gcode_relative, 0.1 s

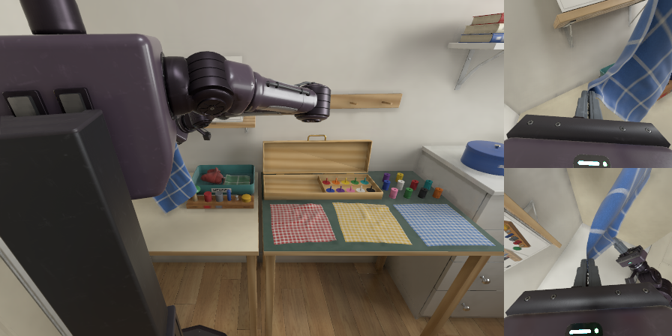R 458 -65 1174, 59 65 -48, -77 28 -57, 2. L 496 119 1016, 81 -53 -24, -59 -73 -34, 2. Base. Camera -431 -200 1482, 86 -19 -48, -23 -97 -2

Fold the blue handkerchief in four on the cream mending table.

T1 G91 G1 X-1.1 Y-0.6 Z-6.0 A1.8 B0.7 C0.2 S0.0
T2 G91 G1 X0.6 Y5.5 Z6.5 A1.4 B-0.4 C-1.7 S4.4
